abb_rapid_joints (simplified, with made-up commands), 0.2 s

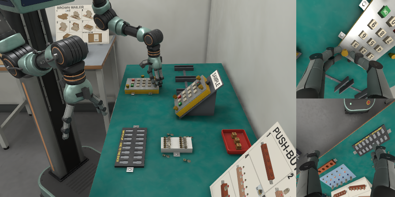R joints 14 -7 100 -7 -114 -91, 476 -203 202, 0 0 -100, 0 100 0, 126, tips 0 -75 146, 12 74 147, -12 74 147. L joints -12 19 100 19 -86 -18, 350 338 55, 0 0 -100, -93 36 0, 19, tips 0 19 145, 12 -17 147, -12 -17 147. Torso joints 889. Base. Camera 1031 -570 679, -53 66 -54, 79 61 -4
T_ROB_R: MoveAbsJ [13.7,-6.6,100.3,-7.0,-114.0,-91.3], v10, fine, tool0;
T_ROB_R: g_MoveTo 126.1;
T_ROB_R: Set_thumb [0.0,-74.9,145.6];
T_ROB_R: Set_index [11.5,73.6,146.7];
T_ROB_R: Set_middle [-11.5,73.7,146.7];
T_ROB_L: MoveAbsJ [-12.5,19.5,99.6,18.8,-86.4,-18.0], v10, fine, tool0;
T_ROB_L: g_MoveTo 19.0;
T_ROB_L: Set_thumb [0.0,18.7,145.2];
T_ROB_L: Set_index [11.5,-17.4,146.7];
T_ROB_L: Set_middle [-11.5,-17.5,146.8];
Set_torso [889.4];
Set_base [0.0,0.0,0.0];

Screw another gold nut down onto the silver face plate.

T_ROB_L: MoveAbsJ [-12.2,19.3,99.5,18.6,-86.7,9.9], v10, fine, tool0;
T_ROB_L: g_MoveTo 19.1;
T_ROB_L: Set_thumb [0.0,18.4,145.2];
T_ROB_L: Set_index [11.5,-17.0,146.6];
T_ROB_L: Set_middle [-11.5,-17.0,146.3];
Set_base [0.2,0.0,0.0];
